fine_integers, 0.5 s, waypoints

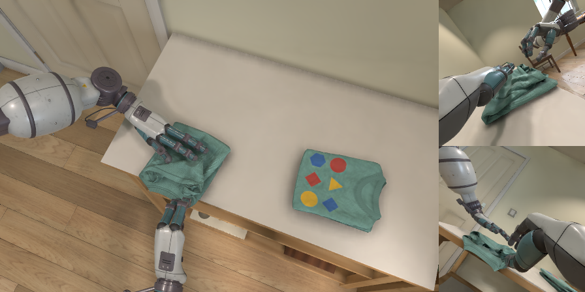R 662 -2 835, 81 18 -56, 55 12 83, 26, tips 21 34 153, 30 81 155, 6 81 155. L 828 112 780, -6 -45 -89, 10 88 -46, 35, tips 74 -128 92, 38 -177 119, 6 -189 126. Base. Camera 527 -228 1743, 34 21 -92, 40 -92 -6
66210,-239,83518,14712,18316,9703,2626,2125,3436,15308,2982,8113,15488,571,8091,15483,82798,11230,77964,-1718,-30168,7283,3523,7394,-12766,9159,3764,-17738,11900,649,-18922,12584,0,0,0

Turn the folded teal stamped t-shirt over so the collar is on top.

66218,-241,83446,14719,18316,9689,2610,2122,3448,15308,2985,8107,15490,574,8084,15486,81242,13653,75712,-1708,-30367,6597,3492,7296,-12724,9167,3774,-17724,11957,659,-18921,12583,17,-5,-1
